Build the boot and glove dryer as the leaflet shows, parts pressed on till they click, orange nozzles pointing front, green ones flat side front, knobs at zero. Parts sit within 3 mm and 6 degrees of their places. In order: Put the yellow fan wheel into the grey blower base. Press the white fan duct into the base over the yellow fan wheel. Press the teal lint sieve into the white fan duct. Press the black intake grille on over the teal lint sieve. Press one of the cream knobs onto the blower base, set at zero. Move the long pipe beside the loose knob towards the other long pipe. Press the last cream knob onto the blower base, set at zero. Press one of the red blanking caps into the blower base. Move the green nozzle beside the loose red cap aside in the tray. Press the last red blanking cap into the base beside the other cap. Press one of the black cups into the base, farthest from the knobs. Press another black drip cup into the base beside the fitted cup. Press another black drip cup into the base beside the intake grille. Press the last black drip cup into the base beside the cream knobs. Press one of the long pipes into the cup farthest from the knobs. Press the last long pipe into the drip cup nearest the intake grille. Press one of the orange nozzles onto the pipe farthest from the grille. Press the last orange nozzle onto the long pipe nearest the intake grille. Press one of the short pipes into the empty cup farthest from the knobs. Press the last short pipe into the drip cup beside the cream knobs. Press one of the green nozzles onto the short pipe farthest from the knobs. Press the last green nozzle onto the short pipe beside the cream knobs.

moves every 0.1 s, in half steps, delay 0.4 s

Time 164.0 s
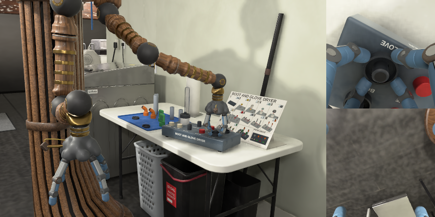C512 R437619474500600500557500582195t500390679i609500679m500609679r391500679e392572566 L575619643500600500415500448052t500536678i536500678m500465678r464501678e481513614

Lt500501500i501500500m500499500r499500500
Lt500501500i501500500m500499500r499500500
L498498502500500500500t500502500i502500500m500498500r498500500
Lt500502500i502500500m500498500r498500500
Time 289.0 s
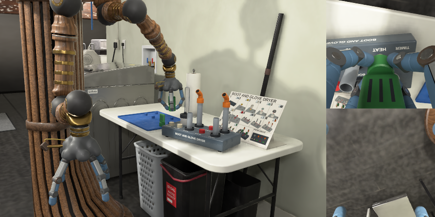C512 R437619474500600500557500582195t500390679i609500679m500609679r391500679e392572566 L517591671509599508400509502034t500527677i527500677m500474676r474500677e468466590

L598492452e533500519
L598492456500496498500e533510519
Re506498498 L599494462e536520521
L599496464498498498500e542524525
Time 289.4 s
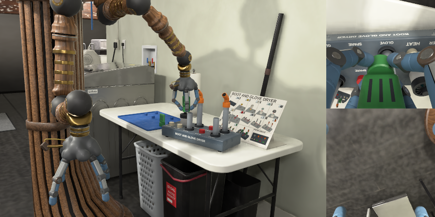C512 R437619474500600500557500582195t500390679i609500679m500609679r391500679e392571566 L537588657508599508400508499034t500527677i527500677m500474676r474500677e472457592

L591502471498498500500e544534530
L576506476498496498500e538534527
L549518488498498498500e524532520
L525520494e519524516
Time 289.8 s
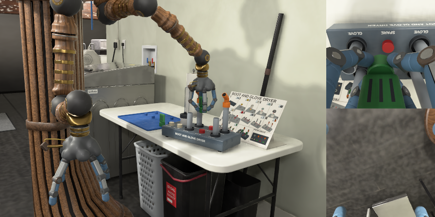C512 R437619474500600500557500582195t500390679i609500679m500609679r391500679e392571566 L560587647507599509400508497034t500527677i527500677m500474676r474500677e479458596

L506514500
hold
hold
hold
